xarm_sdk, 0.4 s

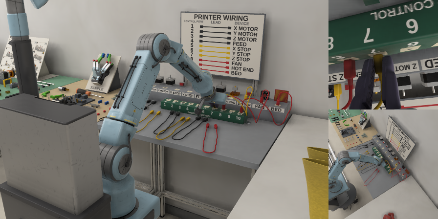R 716 -71 909, 68 0 -74, 0 100 0, 11. Base. Camera -644 -628 1419, 80 49 -34, 52 -86 -1
arm.set_servo_cartesian([715.7, -71.4, 909.4, -179.7, 42.5, -179.7])
arm.set_gripper_position(136)
base.move(0.0, 0.0, 0.0)

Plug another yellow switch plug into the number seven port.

arm.set_servo_cartesian([715.7, -70.6, 910.3, -179.6, 42.4, -179.5])
arm.set_gripper_position(294)
base.move(-0.1, 0.2, 0.0)
